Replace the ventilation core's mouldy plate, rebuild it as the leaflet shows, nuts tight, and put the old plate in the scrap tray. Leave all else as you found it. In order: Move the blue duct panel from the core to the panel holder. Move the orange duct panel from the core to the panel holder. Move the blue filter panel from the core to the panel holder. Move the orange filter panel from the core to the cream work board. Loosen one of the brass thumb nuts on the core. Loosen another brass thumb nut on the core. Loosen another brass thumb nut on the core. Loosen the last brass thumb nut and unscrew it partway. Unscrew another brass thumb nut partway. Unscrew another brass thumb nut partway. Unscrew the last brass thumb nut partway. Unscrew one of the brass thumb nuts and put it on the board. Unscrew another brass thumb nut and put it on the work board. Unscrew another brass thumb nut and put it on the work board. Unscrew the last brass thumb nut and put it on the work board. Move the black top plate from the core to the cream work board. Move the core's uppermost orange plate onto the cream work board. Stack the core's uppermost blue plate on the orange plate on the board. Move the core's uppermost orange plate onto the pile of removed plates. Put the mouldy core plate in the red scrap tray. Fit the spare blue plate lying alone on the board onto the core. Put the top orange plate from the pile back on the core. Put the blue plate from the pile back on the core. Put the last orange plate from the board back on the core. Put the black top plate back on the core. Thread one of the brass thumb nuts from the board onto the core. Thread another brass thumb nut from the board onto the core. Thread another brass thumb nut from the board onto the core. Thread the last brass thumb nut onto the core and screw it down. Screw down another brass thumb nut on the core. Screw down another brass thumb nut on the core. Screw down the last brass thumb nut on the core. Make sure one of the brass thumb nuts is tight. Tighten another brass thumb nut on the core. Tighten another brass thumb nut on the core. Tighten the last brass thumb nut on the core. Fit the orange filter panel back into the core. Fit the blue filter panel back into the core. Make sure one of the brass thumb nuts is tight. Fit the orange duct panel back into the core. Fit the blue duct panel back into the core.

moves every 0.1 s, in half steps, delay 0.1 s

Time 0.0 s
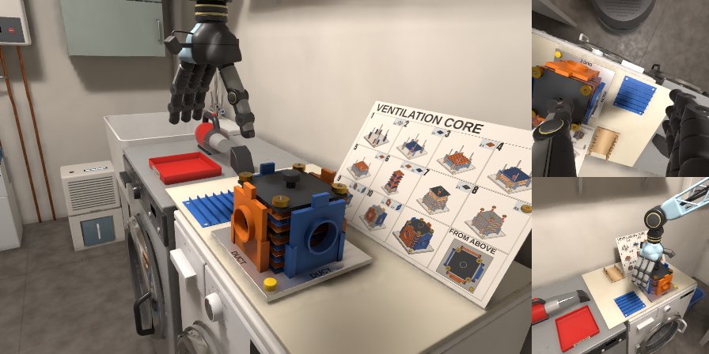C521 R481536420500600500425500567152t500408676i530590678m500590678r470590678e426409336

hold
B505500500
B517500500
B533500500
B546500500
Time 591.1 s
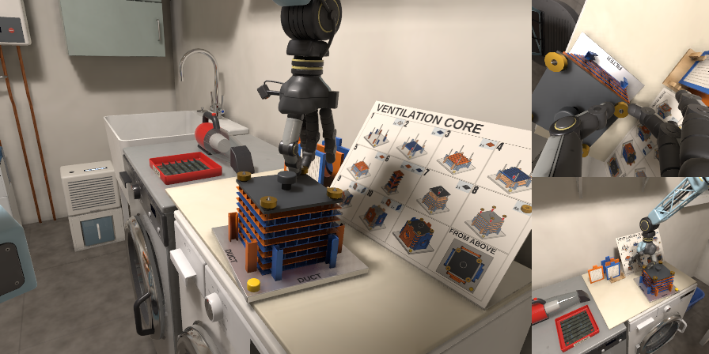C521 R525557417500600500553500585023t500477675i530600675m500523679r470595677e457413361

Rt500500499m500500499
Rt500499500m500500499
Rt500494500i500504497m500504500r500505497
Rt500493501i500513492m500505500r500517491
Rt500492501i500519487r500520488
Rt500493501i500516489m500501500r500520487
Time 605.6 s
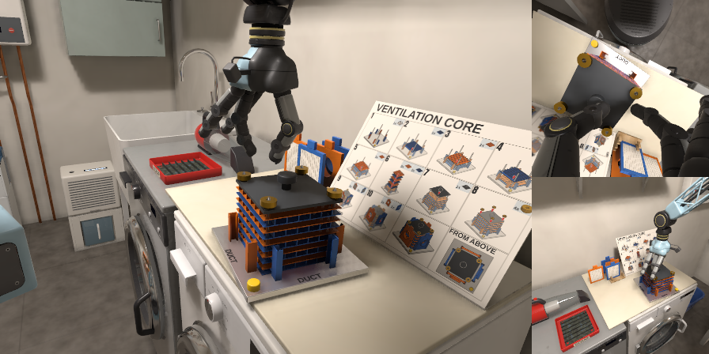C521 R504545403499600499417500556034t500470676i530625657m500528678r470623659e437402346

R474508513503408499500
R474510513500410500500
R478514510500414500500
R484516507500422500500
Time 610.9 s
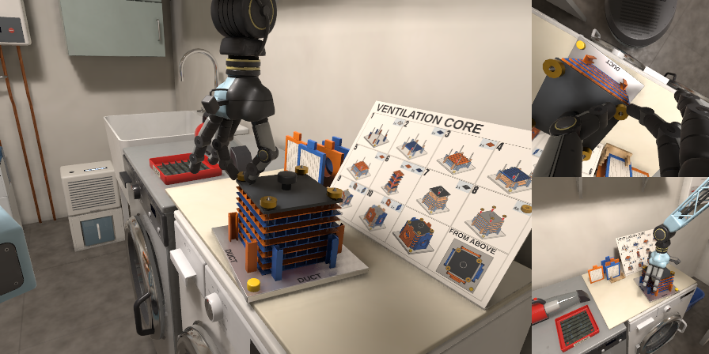C521 R496557404500600499418500558016t500481674i530597676m500520677r470602674e439403350

R509502508502510501500
R509500508502518501500
R508500507501526498500
R508500507501534498500
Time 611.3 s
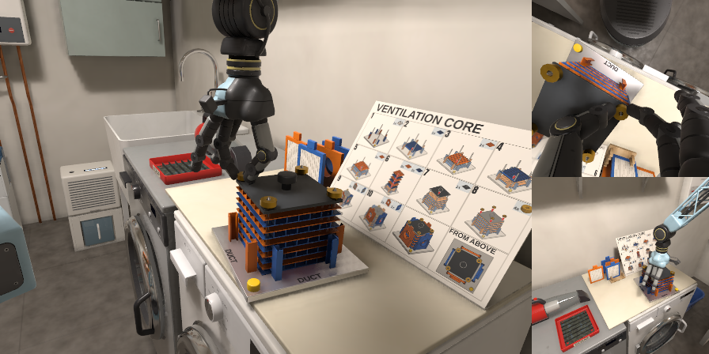C521 R496557404499600499423500564016t500481674i530597676m500520677r470602674e439403351

R510500506501538498500
R510500506501540498500
R510500506501540498500
R511500504501538498500
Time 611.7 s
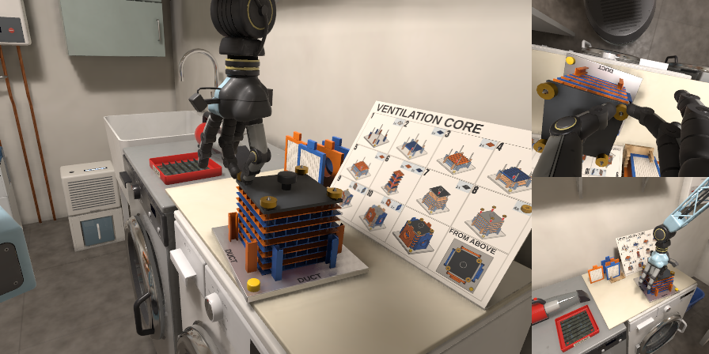C521 R495557404499600499443500582016t500481674i530597676m500520677r470602674e438403352

R511500504501538498500
R512500503501540498500
R512498503501540498500
R513498501501538498500
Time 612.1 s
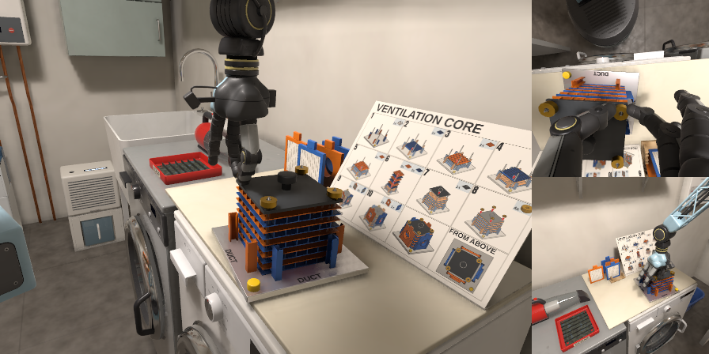C521 R495557405499600500467500594016t500481674i530597676m500520677r470602674e437403353

R513500501501538498500
R513498501501540498500
R513498498501540498500
R513498498500540500500
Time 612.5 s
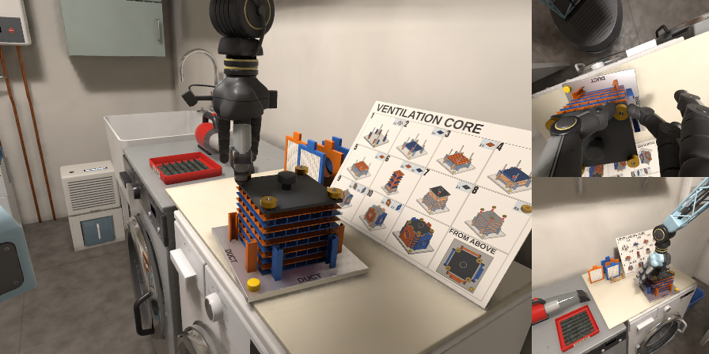C521 R495557405500600500493500600016t500481674i530597676m500520677r470602674e436403354

R514498496500540500500
R514498496501536498500
R515498495501524498500
hold
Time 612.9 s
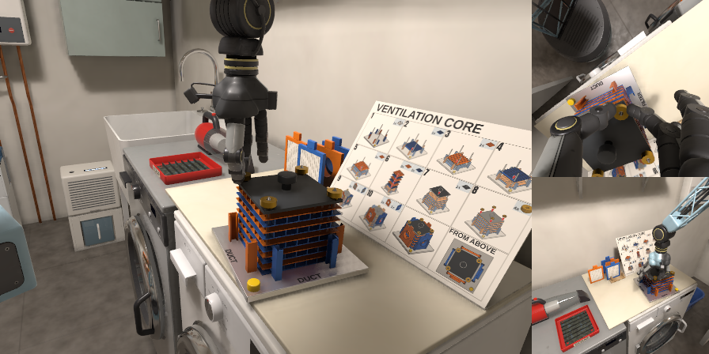C521 R495557406499600500518500598015t500481673i530597676m500520677r470602674e435403355

hold
R503500499500500500500
hold
hold
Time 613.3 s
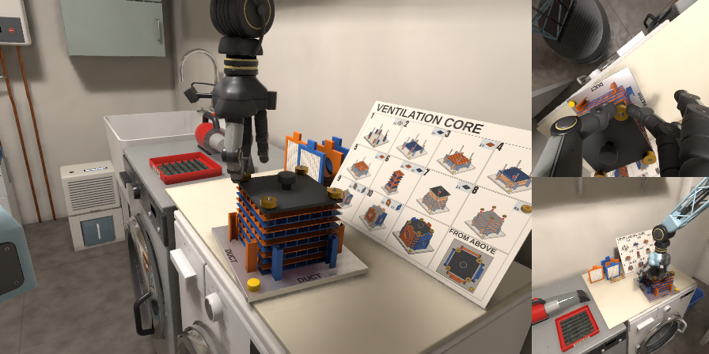C521 R494557406499600500519501598012t500483673i530597676m500519677r470602674e435403355

Rt500528485i500499500
hold
Rt500522488i500499500m500454468r500506497
Rt500518491i500503498m500460474r500510494
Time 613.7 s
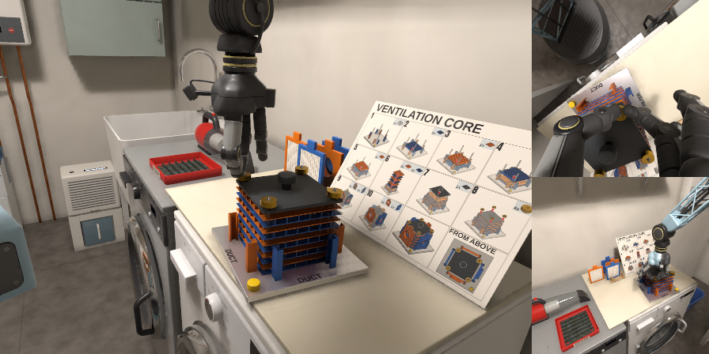C521 R494556406498600500519500598002t500489670i530596676m500514676r470602674e434403355

Rt500503499i500515492m500480490r500514490
Rt500487505i500521488m500505501r500510493
Rt500481506i500517489m500513503r500513489
Rt500478506i500513490m500516503r500509492
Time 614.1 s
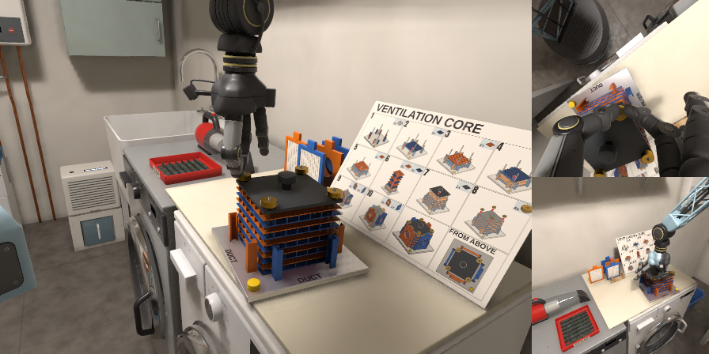C521 R494556406499600500519500598005t500488670i530612667m500516676r470616665e434403355

Rt500476507i500510492m500514502r500505496
Rt500486503r500503497
R497498501t500498501m500501500
R501486498501502498500t500503499i500501499m500497499r500505496
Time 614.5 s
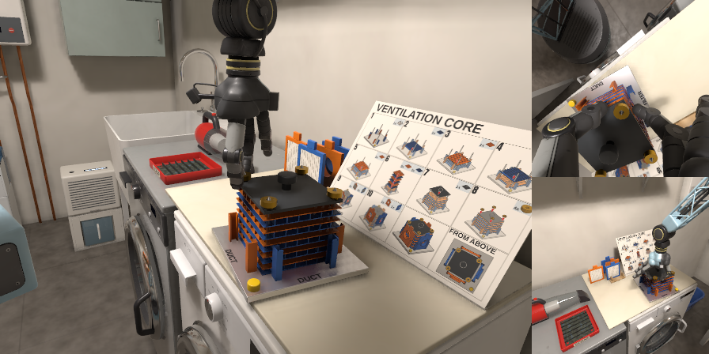C521 R495557405499600500520501598042t500466677i530624658m500531678r470619662e435403356

R508468498499502497500t500505499m500496500r500505496
R508460498499496497500
R504466498500486500500m500499500r500505496
R503482499500462500500t500501500
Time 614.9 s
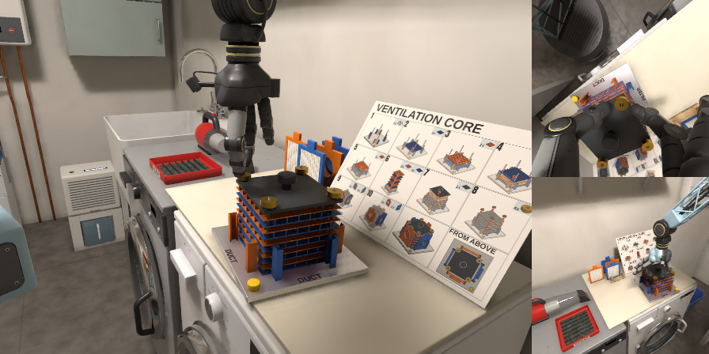C521 R496551405501600500518500598035t500470676i530624657m500528678r470622660e432402353

R503494499500436500500
R502498501500418500500
R500500500500412500500r500503498
R500500500500412500500
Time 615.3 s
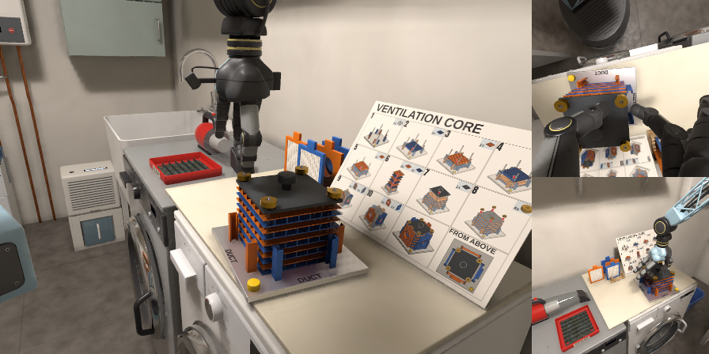C521 R496549405500600500469500595034t500470676i530624657m500528678r470623659e432401350

R502500501500414500500
R502500501498414499500r500501499
R502500501498412499500
R500500500500412500500
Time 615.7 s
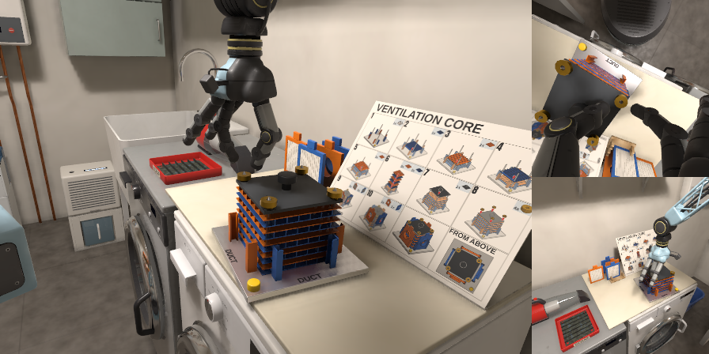C521 R497550405500600500417501556034t500470676i530624657m500528678r470625656e433401349

R500500500500412500500
R500500500500412500500
R501500503500414500500
R502500501500416500500
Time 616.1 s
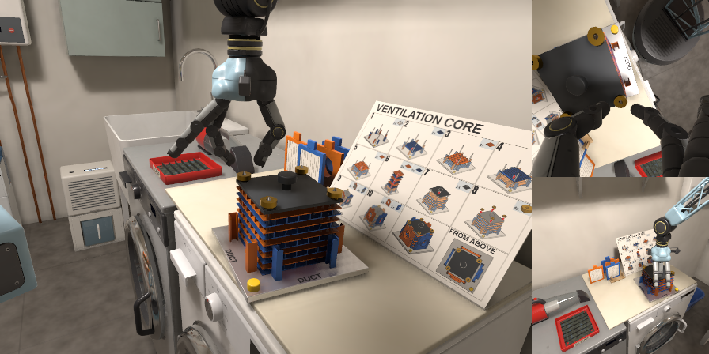C521 R497549405500600500400500493034t500470676i530624657m500528678r470625657e435401346

R500504500500428500500
R500512500500454500500
R500514500500478500500
hold
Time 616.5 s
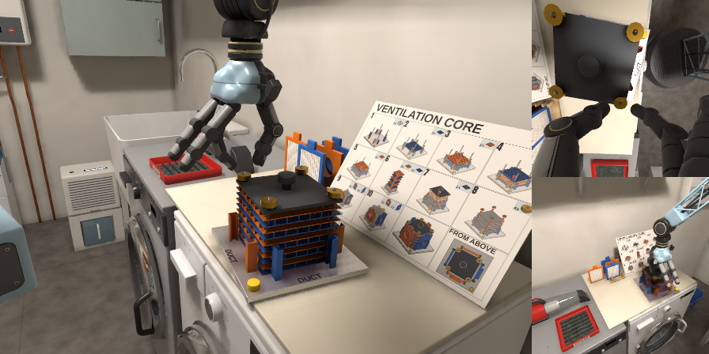C521 R497551405500600500413500451034t500470676i530624657m500528678r470625657e438402345

hold
hold
hold
R500514500
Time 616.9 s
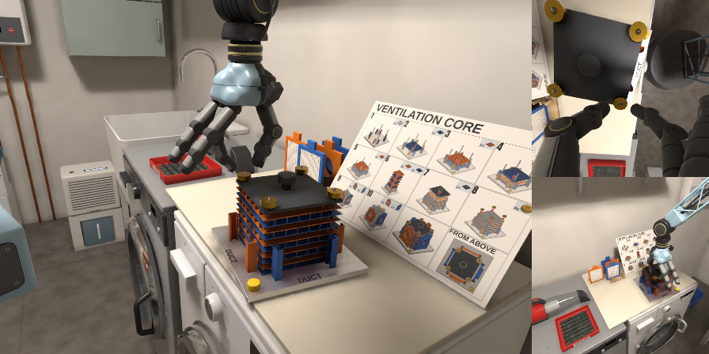C521 R497552405500600500414500449034t500470676i530624657m500528678r470625657e439402345

R500528500
R500532500
R500524500
R498512499
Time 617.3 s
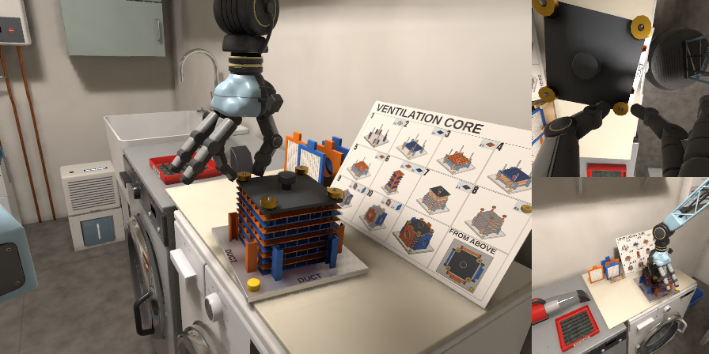C521 R497557405500600500414500450034t500470676i530624657m500528678r470625657e442403347

hold
hold
Rt500503500m500497500
R500506500t500505500m500495500
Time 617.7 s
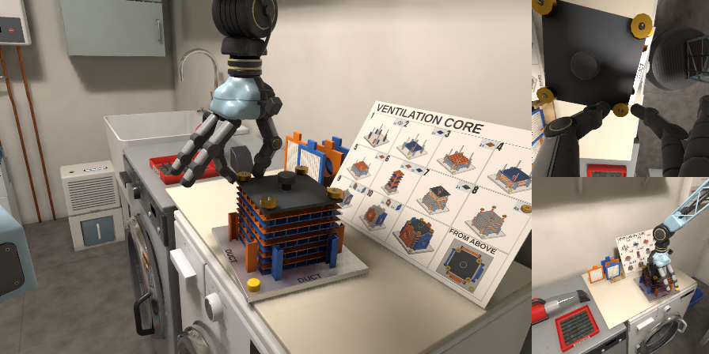C521 R497557405501600500414501450034t500470676i530624657m500528678r470625657e442404347

hold
Rt500505500m500495500
Rt500505500m500500499
Rt500505500m500501500
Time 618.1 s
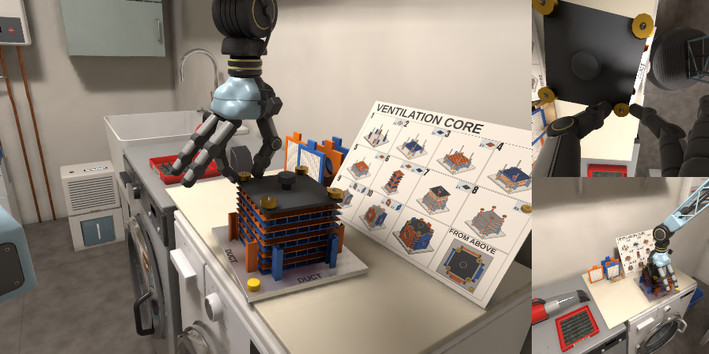C521 R497557406501600501414501450027t500474676i530624657m500524678r470625657e442404347

Rt500505500m500501500
Rt500505500
R497506498t500505500
Rt500505500
Rt500505500
Rt500507497i500499501m500488496r500499501
Rt500521490i500495504m500467485r500493506
Rt500533482i500493506m500450471
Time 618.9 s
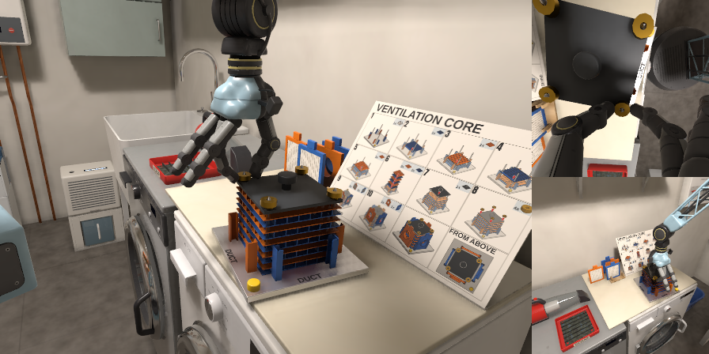C521 R497557406501600501414501450023t500478676i530624657m500525678r470625657e442404347

Rt500536479i500492506m500448467r500492506
R497504498498506503500t500536480i500492506r500492506
R497504498498516503500t500535481i500492506r500492506
R498504496499526502500i500492505m500448468r500492505
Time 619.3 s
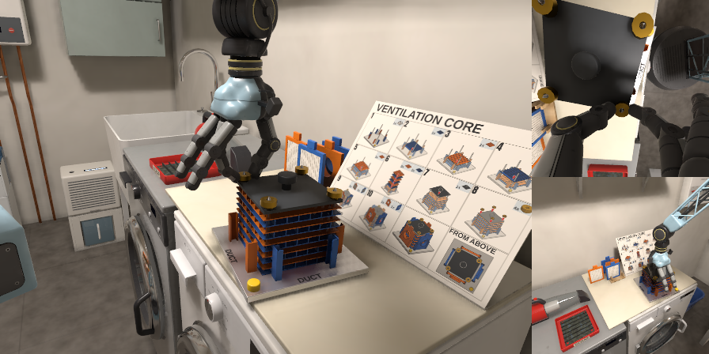C521 R497558406501600500413501451019t500481675i530616664m500523677r470616664e443404347

R498504496499534502500i500492505r500492505
R497504498499536502500i500492505r500492505
R497504498499538502500i500492505r500492505
R498504496499538502500i500492505r500492505
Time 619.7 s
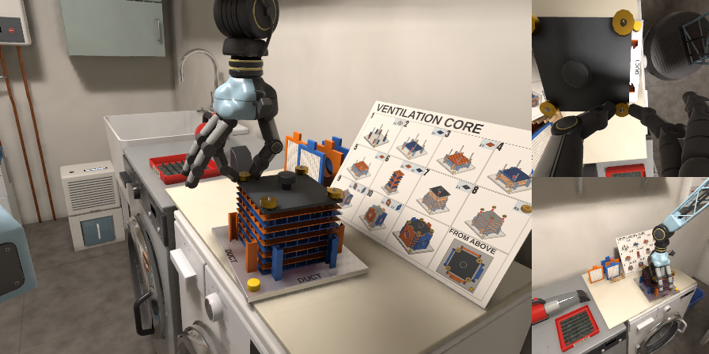C521 R497558406500600500404500471018t500481674i530606671m500522677r470606670e442404348

R497504498499538502500i500494503r500493503
R498504496499538502500
R497504498499538502500
R497504498499540502500i500497501r500498501
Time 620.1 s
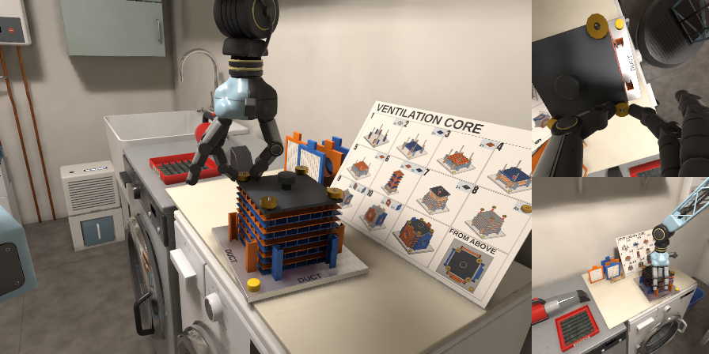C521 R497558406500600500400500498018t500481674i530598675m500522677r470597675e441404350

R497504498500540500500
R497504498500538500500
R498504496499538502500
R498504496499530502500
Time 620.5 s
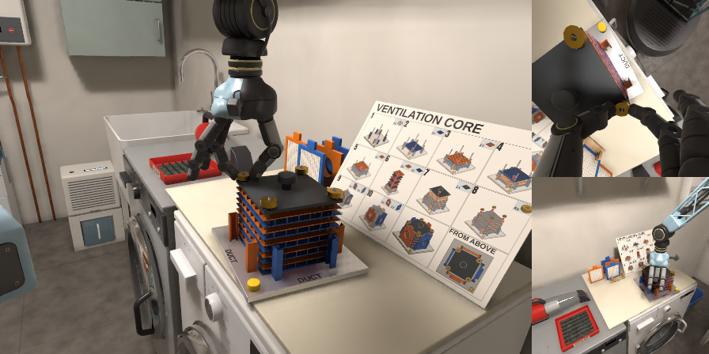C521 R497558406501600500403501524018t500481675i530595676m500522677r470595676e440403351

R500500500500486500500
hold
hold
hold
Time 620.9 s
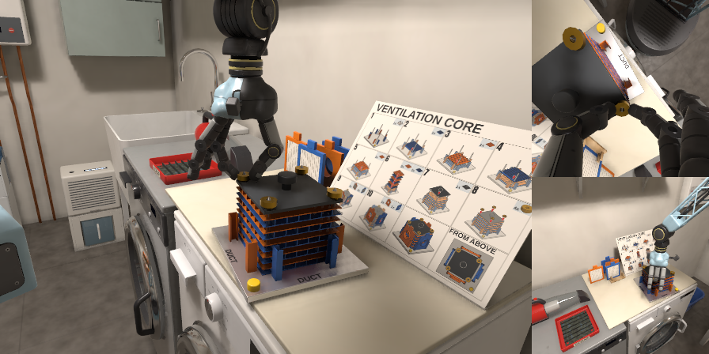C521 R497557406501600500403501523018t500481674i530595676m500523677r470595676e440404351

hold
R498502499500508500500
R497504498500514500500
R497504498502520501500
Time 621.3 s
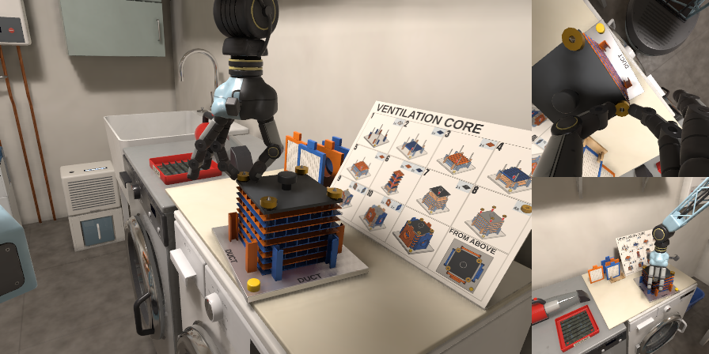C521 R497558406501600500403501525019t500481675i530595676m500523677r470595676e440403351

R497504498502524501500
R497504498500526500500
R500500500500492500500
hold
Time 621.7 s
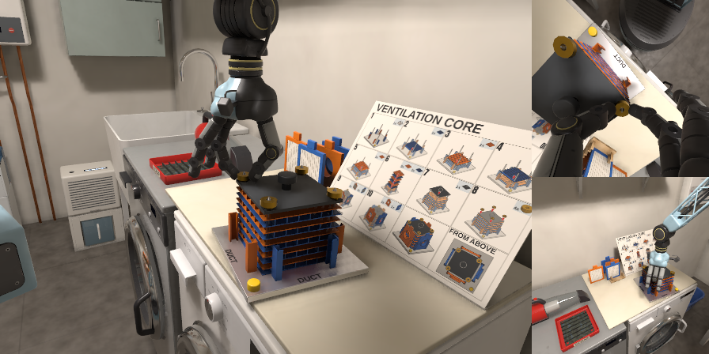C521 R497558405501600500408501538019t500480675i530595676m500523677r470595676e439403351

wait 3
Rt500519492m500470487
Rt500499500m500499500
Rm500500501
Rm500500499
Rt500500499m500500499
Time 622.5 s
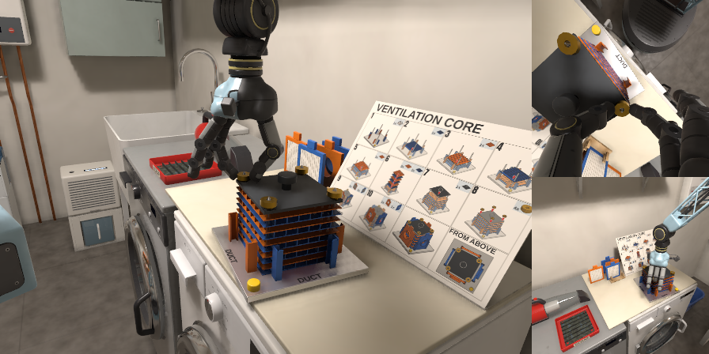C521 R497557405501600500405500531023t500478675i530595676m500525678r470595676e439403351

Rm500500499
Rt500497500m500503500
Rt500496500
hold
Rm500499500
R500494500t500499500
R500482500m500498500
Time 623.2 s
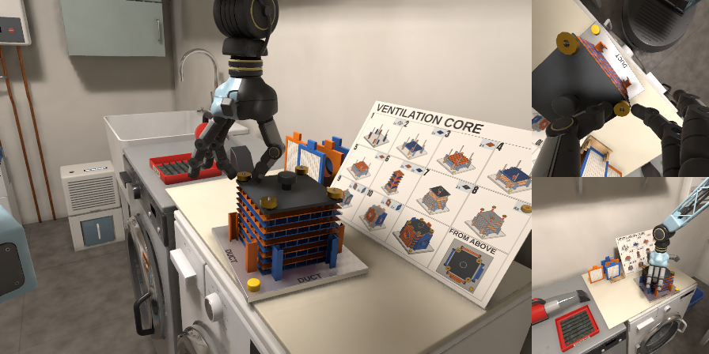C521 R497557405501600501405500531030t500474675i530595676m500528678r470595676e439403351

R500472500t500498500i500511494m500499500r500511494
R500470500t500497501i500519489m500500501r500519489
R500478500t500497501i500520488r500520488
Ri500518488m500501500r500518488
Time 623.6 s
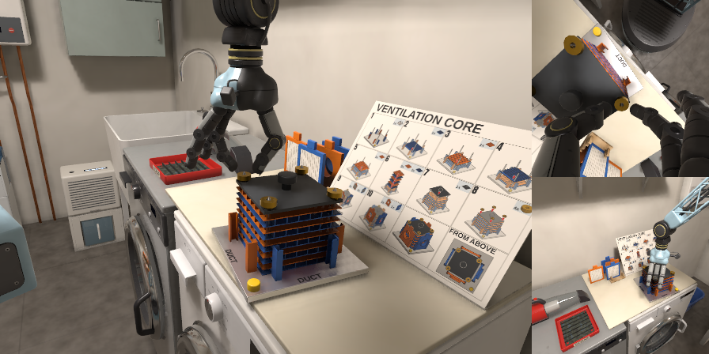C521 R497553406501600501405500531030t500473675i530604671m500527678r470604671e436402349

R500498500t500498501i500511492r500511492
Ri500507494r500508494
Ri500504497
R501498503t500503500i500503497m500497500r500503497
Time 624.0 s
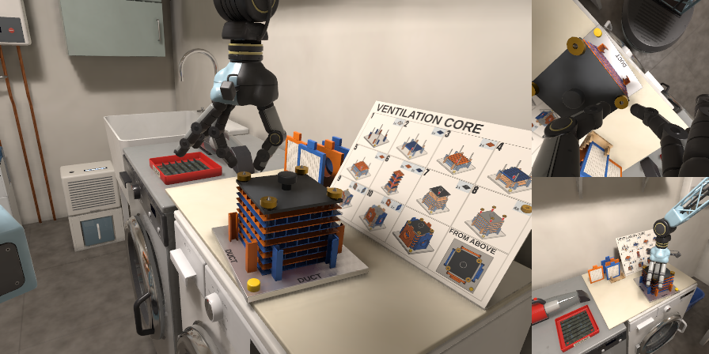C521 R497551405501600501405500531033t500471676i530622660m500527678r470622660e435402348

R503496506500498500500t500505500m500496500
R507492516500496500500t500505500m500496500
R511490529500492500500t500505500m500496500
R518490545499488502500t500504500m500496500
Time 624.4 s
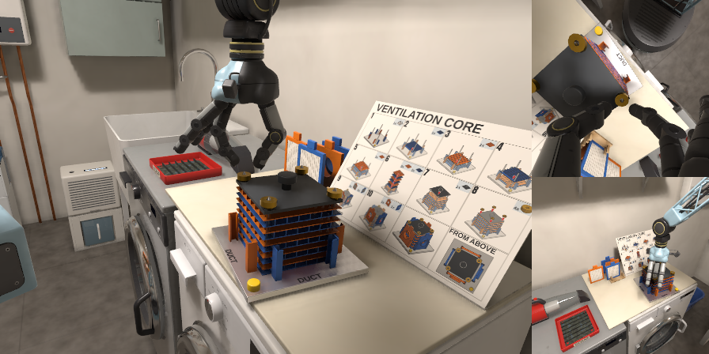C521 R498550407501600501405500530026t500474676i530624657m500524678r470624657e436402349

R525490561499486502500t500504499i500499501m500495499r500499501
R529492574501484503500t500512496i500495504m500482494r500495504
R532494588502480501500t500501500i500501500m500499500r500501500
R535496594502478501500t500506498i500498502m500493498r500498502
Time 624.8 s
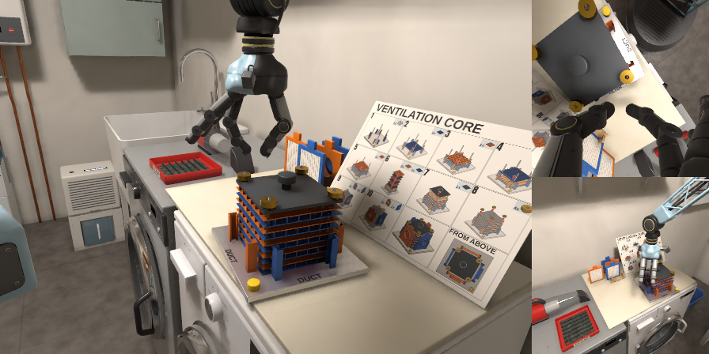C521 R502548419499600500402499520013t500480675i530623658m500516676r470623658e442405354

R538498598501476503500t500495502i500502498m500508503r500502498
R539498596501478503500i500501499r500501499
R539500596502478501500
R538500598502476501500
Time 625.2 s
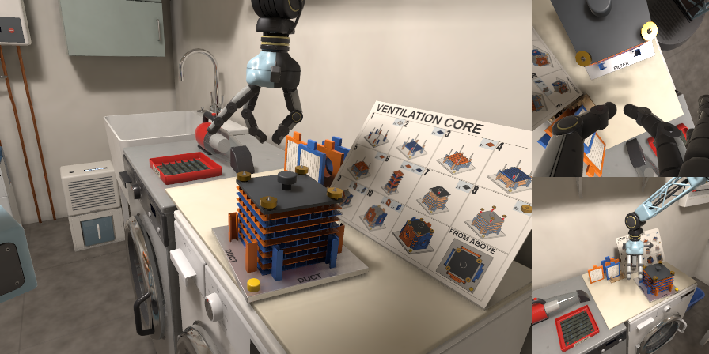C521 R510547440497600500400497503013t500481675i530623658m500517677r470623658e454413365

R538500598502476501500
R538502598502478501500
R537504595500478500500
R536504597500478500500
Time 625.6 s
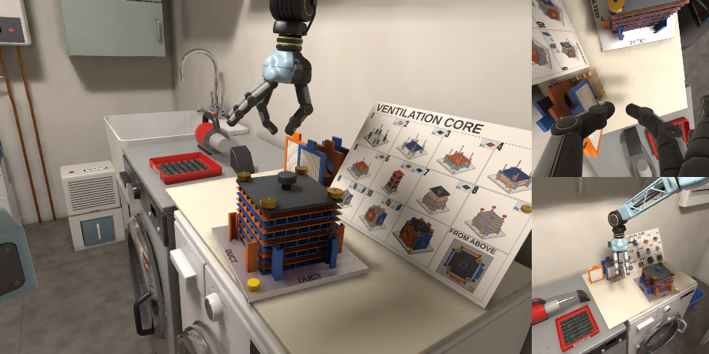C521 R518547461495600499401495486017t500478676i530625657m500519678r470625657e465424376

R538506598502478501500
R537506595502478501500
R537506588500478500500
R530508580500482500500
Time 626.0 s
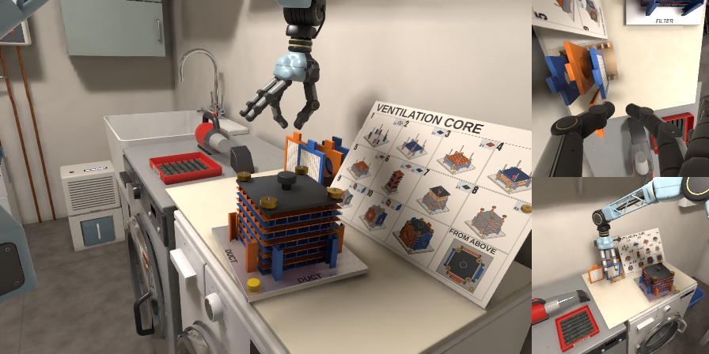C521 R526548482494600498405493469017t500478676i530625657m500519678r470625657e474440390

R526510571502484501500
R523512557503486499500
R519514548501488498500
R511518532501492498500
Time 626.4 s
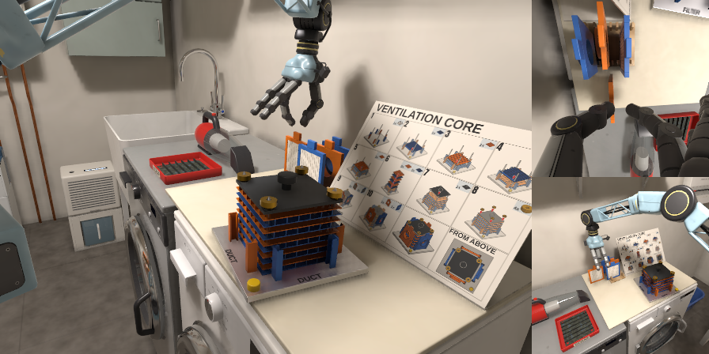C521 R532551497493600496410492457017t500478676i530625657m500519678r470625657e478457403

R507524516501494498500
R502520504
hold
hold
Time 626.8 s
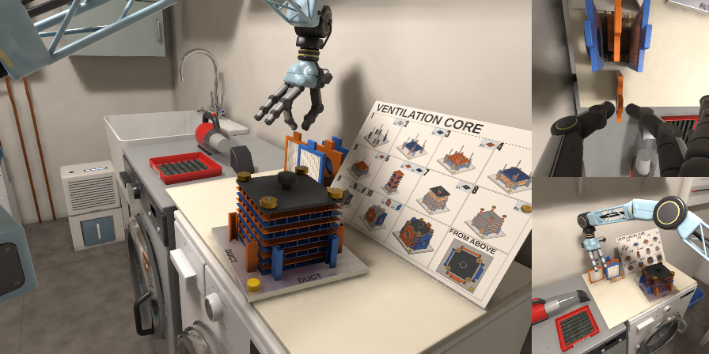C521 R534555502494600496412493453017t500478676i530625657m500519678r470625657e479464407

hold
hold
R496516500500498500500
R493530500501496503500
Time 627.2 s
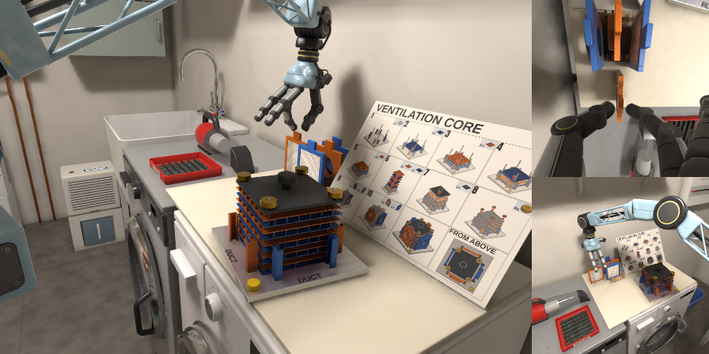C521 R534555502494600497412493453017t500478676i530625657m500519678r470625657e479463407

R494532499
R500524500500500500500
R500512500
hold
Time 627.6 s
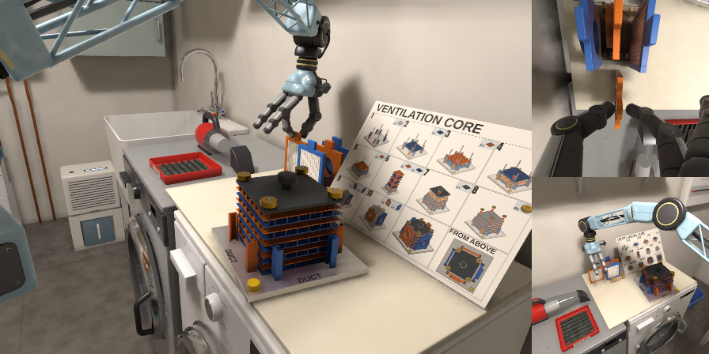C521 R533561502493600496413492452017t500478676i530625657m500519678r470625657e480465407

hold
hold
hold
Rt500502500m500499500
Rt500505500m500496500
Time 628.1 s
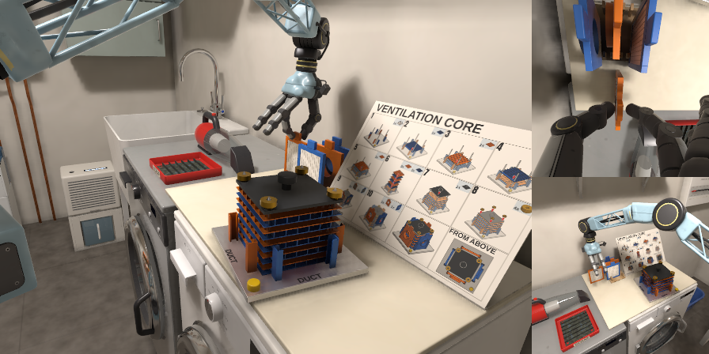C521 R533562502493600496413492452017t500478676i530625657m500519678r470625657e480465407

hold
Rt500505500m500496500
Rt500505500m500496500
Rt500505500m500496500
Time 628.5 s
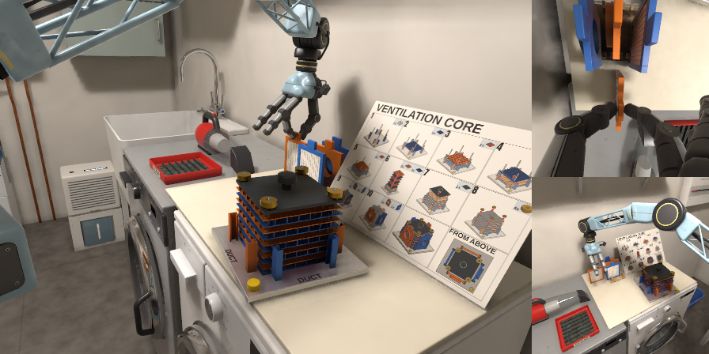C521 R533562502493600496413492452009t500483676i530625657m500515678r470625657e480465407

Rt500504498m500495498
Rt500511495i500494505m500482492r500494505
Rt500518490i500493506m500470484r500493506
Rt500521489i500492506m500468482r500492506
Ri500492506m500468483r500492506
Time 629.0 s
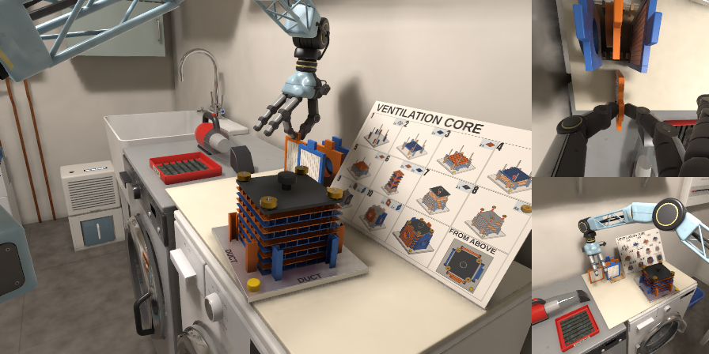C521 R533562502493600496413492452004t500486675i530621660m500513677r470620660e480465407

Ri500492506r500492506
R500496500i500492505m500468483r500492505
R500480500i500492505r500492505
R500458500i500492505r500492505
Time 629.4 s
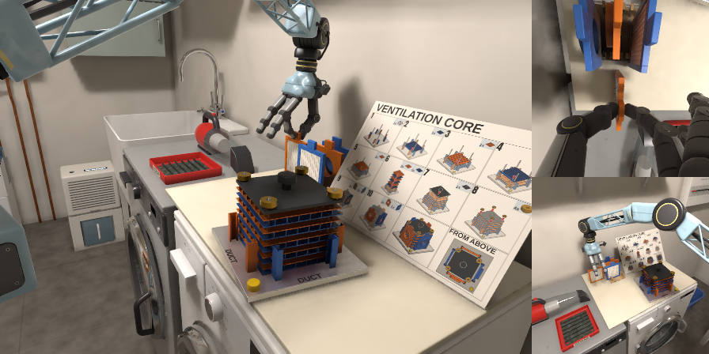C521 R533561502493600496413492452003t500487675i530611667m500513677r470611667e480465407

R501436498i500492505r500492505
R501420498t500520490i500492505r500492505
R500410500i500491504r500492504
R500402500
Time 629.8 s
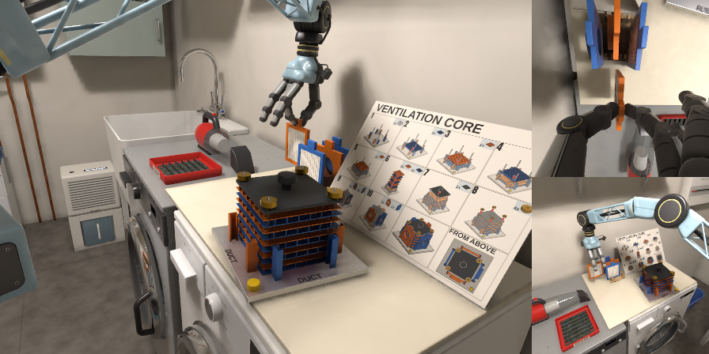C521 R533549502493600497413493452003t500487675i530601673m500513677r470601673e479461406

R498408499
R501418498i500499501r500498501
R501432498
R499444497
